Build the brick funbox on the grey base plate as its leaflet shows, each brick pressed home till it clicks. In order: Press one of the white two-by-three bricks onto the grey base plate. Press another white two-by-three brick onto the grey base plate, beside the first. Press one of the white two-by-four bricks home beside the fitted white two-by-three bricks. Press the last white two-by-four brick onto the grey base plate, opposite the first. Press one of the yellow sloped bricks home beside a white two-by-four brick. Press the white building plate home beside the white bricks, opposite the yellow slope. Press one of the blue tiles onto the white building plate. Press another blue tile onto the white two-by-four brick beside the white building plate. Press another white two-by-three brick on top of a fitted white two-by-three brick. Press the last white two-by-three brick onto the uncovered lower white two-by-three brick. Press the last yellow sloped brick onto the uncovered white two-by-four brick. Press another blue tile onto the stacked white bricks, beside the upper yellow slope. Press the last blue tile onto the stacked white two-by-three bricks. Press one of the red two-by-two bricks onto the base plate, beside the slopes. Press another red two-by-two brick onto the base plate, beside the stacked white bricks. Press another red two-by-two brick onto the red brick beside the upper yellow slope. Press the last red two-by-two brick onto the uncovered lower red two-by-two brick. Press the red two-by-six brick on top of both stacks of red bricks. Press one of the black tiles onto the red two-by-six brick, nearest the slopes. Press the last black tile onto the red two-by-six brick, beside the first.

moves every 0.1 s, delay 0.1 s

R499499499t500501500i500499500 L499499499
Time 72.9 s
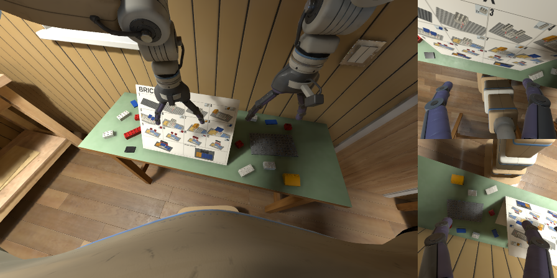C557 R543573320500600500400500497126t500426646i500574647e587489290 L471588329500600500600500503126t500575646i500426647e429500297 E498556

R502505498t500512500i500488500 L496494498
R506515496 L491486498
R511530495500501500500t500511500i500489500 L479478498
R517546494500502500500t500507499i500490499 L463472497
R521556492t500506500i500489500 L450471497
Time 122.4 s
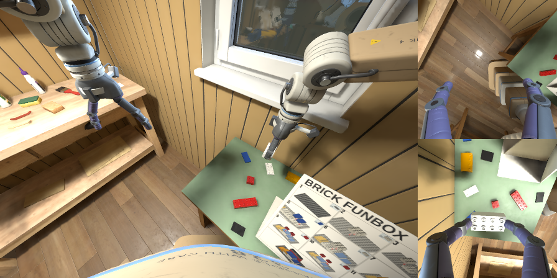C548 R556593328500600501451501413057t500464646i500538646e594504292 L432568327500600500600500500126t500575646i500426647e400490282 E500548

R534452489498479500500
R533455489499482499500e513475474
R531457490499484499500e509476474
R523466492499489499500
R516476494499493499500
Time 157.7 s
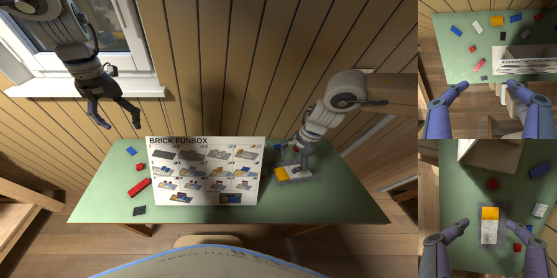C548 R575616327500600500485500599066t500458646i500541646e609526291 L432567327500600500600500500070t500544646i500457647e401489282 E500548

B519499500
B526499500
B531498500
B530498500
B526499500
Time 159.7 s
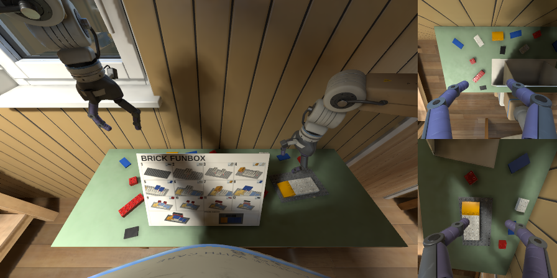C548 R575616327500600500485500599066t500458646i500541646e608526291 L430571328500600499600500510070t500544646i500457647e399492284 E500548

L481539510497469499500
L481542512497464498500
L483543513497459497500
L484543514497456497500
L486544516497453496500
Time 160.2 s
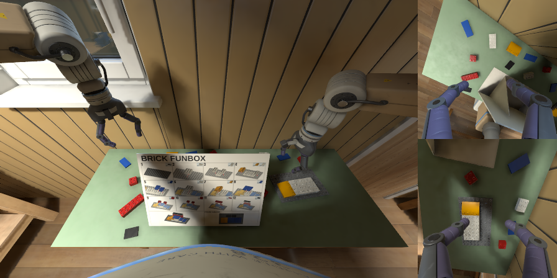C548 R575616327500600500485500599066t500458646i500541646e609526291 L421594335507600493573500569070t500544646i500457647e393510292 E500548

L489544518498452495500
L493543519499453495500
L497544520500454495500
L500542520502458495500
L502542520502462495500
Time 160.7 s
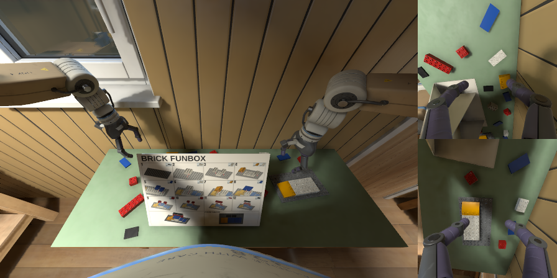C548 R575616327500600500485500599066t500458646i500541646e609525291 L417619346519598500493501600070t500544646i500457647e390532295 E500548

L503540517503467496500
L503536514503473497500
L502527509503480498500
L502517504502487499500
L502508500
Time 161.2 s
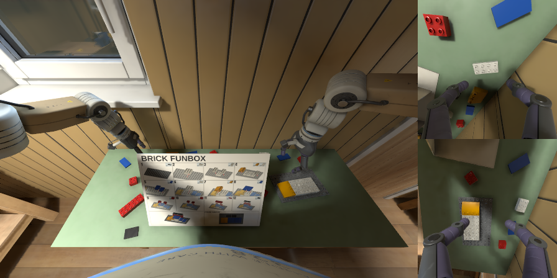C548 R575616327500600500485500599066t500458646i500541646e609525291 L418638354521597513445501583070t500544646i500457647e391546296 E500548

hold
L501498499501500499500
hold
hold
hold
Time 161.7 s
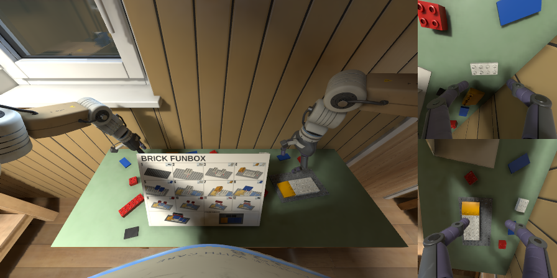C548 R575616327500600500485500599066t500458646i500541646e609526291 L418640354522597515442500582070t500544646i500457647e391546296 E500548

hold
hold
L501498498
hold
hold
hold
hold
L500498498
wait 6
L500506496500500501500t500495500i500505500
L499513493
L499516494i500505500
